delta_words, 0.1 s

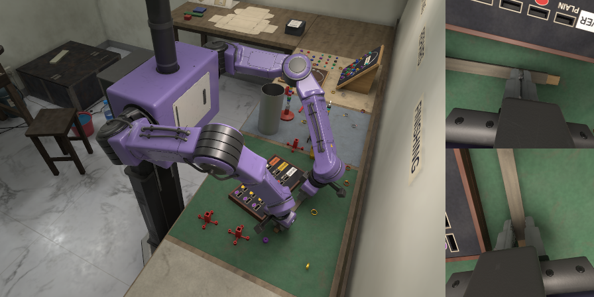R 193 914 545, 17 97 20, 76 0 -65, 19. L 284 892 648, -20 96 17, 66 0 75, 5. Base. Camera 930, -1 70 71, 100 1 0

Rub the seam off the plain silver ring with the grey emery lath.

R right 0 tipaway 0 close 19 L left 41 down 5 near 15 tipnear 4 tipright 4 close 5 B500500500
